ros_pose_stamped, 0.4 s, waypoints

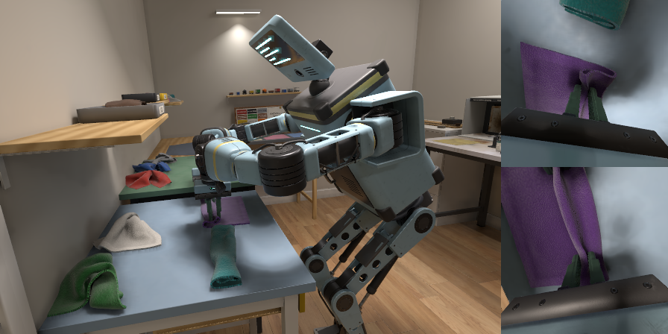R 539 -84 780, 1 21 -98, 100 0 1, 16. L 532 68 780, 1 -10 -99, 100 0 1, 15. Base. Camera 566 949 1162, -17 -95 -25, -98 19 -5
right_pose: {position: {x: 0.5389, y: -0.0840, z: 0.7803}, orientation: {x: -0.703, y: -0.703, z: -0.078, w: 0.074}}
right_gripper: {position: 0.0156}
left_pose: {position: {x: 0.5323, y: 0.0678, z: 0.7800}, orientation: {x: 0.707, y: 0.705, z: -0.034, w: 0.039}}
left_gripper: {position: 0.0153}
base: {forward: 0.0000, left: 0.0000, turn_left: 0.000}

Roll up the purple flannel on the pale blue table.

right_pose: {position: {x: 0.5441, y: -0.0841, z: 0.7797}, orientation: {x: -0.703, y: -0.703, z: -0.078, w: 0.074}}
right_gripper: {position: 0.0062}
left_pose: {position: {x: 0.5374, y: 0.0677, z: 0.7791}, orientation: {x: 0.704, y: 0.708, z: -0.034, w: 0.039}}
left_gripper: {position: 0.0065}
base: {forward: 0.0000, left: -0.0001, turn_left: 0.000}
